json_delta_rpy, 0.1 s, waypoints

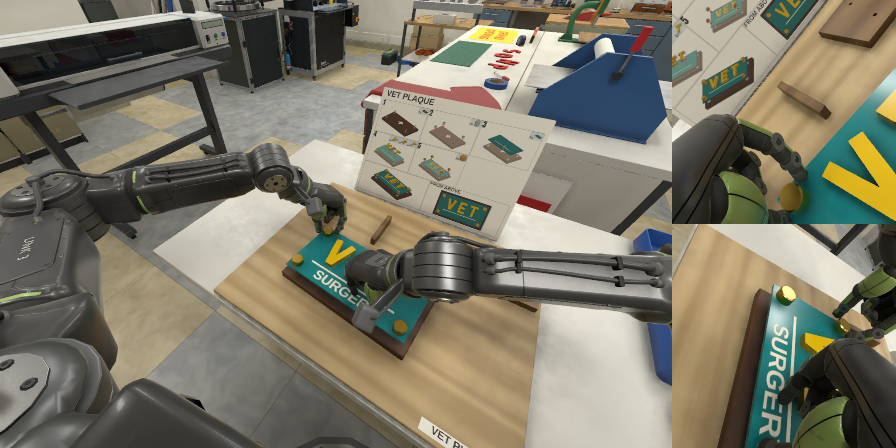R 359 95 72, 1 0 -100, 49 87 0, 18, tips 15 24 125, 15 70 126, 6 44 74, -10 40 66, -21 39 60. L 497 229 77, 0 1 -100, -87 49 0, 6, tips 0 -31 125, 31 -60 125, 7 -45 70, -10 -41 62, -22 -40 56. Base. Camera 94 33 528, 65 29 -70, 40 -92 0

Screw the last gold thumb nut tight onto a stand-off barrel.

{"right": {"position": {"x": 0.9, "y": -0.8, "z": -14.2}, "rotation": {"roll": 0.2, "pitch": -0.1, "yaw": -0.7}, "grip": 0.17, "thumb": {"thumb_x": 2.9, "thumb_y": 3.7, "thumb_z": -0.3}, "index": {"index_x": 0.0, "index_y": 2.4, "index_z": 0.7}, "middle": {"middle_x": -0.1, "middle_y": 0.0, "middle_z": 0.1}, "ring": {"ring_x": 0.0, "ring_y": 0.0, "ring_z": 0.1}, "little": {"little_x": 0.4, "little_y": 0.0, "little_z": -0.9}}, "left": {"position": {"x": 0.2, "y": -0.4, "z": -1.3}, "rotation": {"roll": -0.1, "pitch": 0.1, "yaw": -0.2}, "grip": 0.16, "thumb": {"thumb_x": 16.8, "thumb_y": 6.6, "thumb_z": -0.2}, "index": {"index_x": -15.7, "index_y": -6.3, "index_z": -0.3}, "middle": {"middle_x": -0.1, "middle_y": 0.0, "middle_z": -0.8}, "ring": {"ring_x": 0.0, "ring_y": 0.0, "ring_z": -0.8}, "little": {"little_x": 0.2, "little_y": 0.0, "little_z": 0.1}}, "base": {"forward": 0.1, "left": 0.0, "turn_left": 0.0}}
